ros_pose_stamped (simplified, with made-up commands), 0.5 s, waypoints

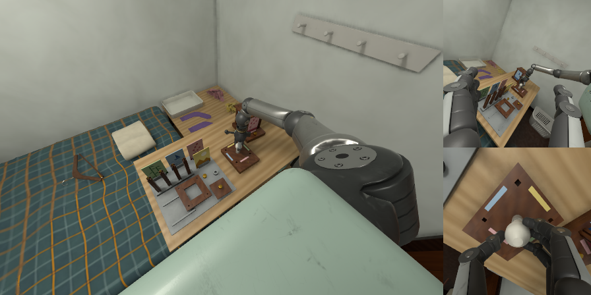R 531 -472 104, 0 0 -100, 76 -64 0, 40, tips 0 -29 145, 23 18 146, 0 29 148, -23 15 144. L 373 317 580, 51 -85 -9, -78 -51 38, 126, tips 0 76 145, 23 -74 147, 0 -74 147, -23 -74 147. Base. Head -35 53. Camera 114 -42 868, 49 -34 -80, -57 -82 0
right_pose: {position: {x: 0.5308, y: -0.4715, z: 0.1040}, orientation: {x: 0.907, y: 0.421, z: -0.001, w: 0.001}}
right_gripper: {position: 0.0402}
right_thumb: {thumb_x: 0.0000, thumb_y: -0.0287, thumb_z: 0.1451}
right_index: {index_x: 0.0230, index_y: 0.0178, index_z: 0.1456}
right_middle: {middle_x: 0.0000, middle_y: 0.0292, middle_z: 0.1475}
right_ring: {ring_x: -0.0230, ring_y: 0.0154, ring_z: 0.1442}
left_pose: {position: {x: 0.3735, y: 0.3170, z: 0.5796}, orientation: {x: 0.700, y: -0.233, z: 0.513, w: 0.439}}
left_gripper: {position: 0.1261}
left_thumb: {thumb_x: 0.0000, thumb_y: 0.0757, thumb_z: 0.1449}
left_index: {index_x: 0.0230, index_y: -0.0741, index_z: 0.1465}
left_middle: {middle_x: 0.0000, middle_y: -0.0741, middle_z: 0.1465}
left_ring: {ring_x: -0.0230, ring_y: -0.0741, ring_z: 0.1465}
base: {forward: 0.0000, left: 0.0000, turn_left: 0.000}
head: {pan: -0.609, tilt: 0.926}

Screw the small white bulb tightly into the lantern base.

right_pose: {position: {x: 0.5315, y: -0.4715, z: 0.1021}, orientation: {x: 0.726, y: 0.688, z: -0.004, w: -0.002}}
right_gripper: {position: 0.0586}
right_thumb: {thumb_x: 0.0000, thumb_y: -0.0386, thumb_z: 0.1442}
right_index: {index_x: 0.0230, index_y: 0.0360, index_z: 0.1457}
right_middle: {middle_x: 0.0000, middle_y: 0.0379, middle_z: 0.1461}
right_ring: {ring_x: -0.0230, ring_y: 0.0356, ring_z: 0.1456}
left_pose: {position: {x: 0.3737, y: 0.3168, z: 0.5795}, orientation: {x: 0.700, y: -0.233, z: 0.513, w: 0.439}}
base: {forward: 0.0000, left: 0.0001, turn_left: 0.000}
head: {pan: -0.607, tilt: 0.925}
